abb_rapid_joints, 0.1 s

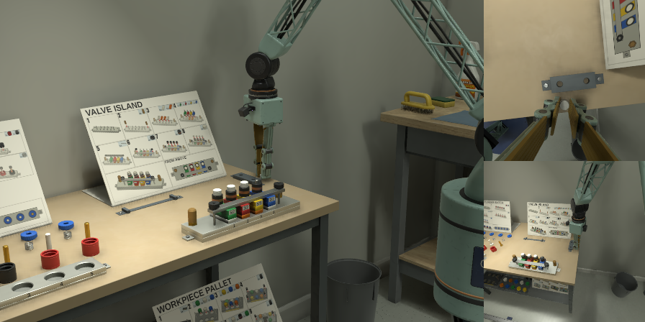R joints 100 33 113 0 34 -49, -95 -684 29, 0 0 -100, -78 -63 0, 21. Torso joints 21. Base. Camera 1758 -305 621, -93 -23 -28, -23 97 -2
MoveAbsJ [100.3,32.9,112.7,-0.1,34.3,-49.2], vmax, fine, tool0;
g_MoveTo 20.7;
Set_torso [21.1];
Set_base [0.0,0.0,0.0];

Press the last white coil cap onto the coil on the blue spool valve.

MoveAbsJ [99.1,31.4,112.5,-0.2,35.9,-49.5], vmax, fine, tool0;
g_MoveTo 0.0;
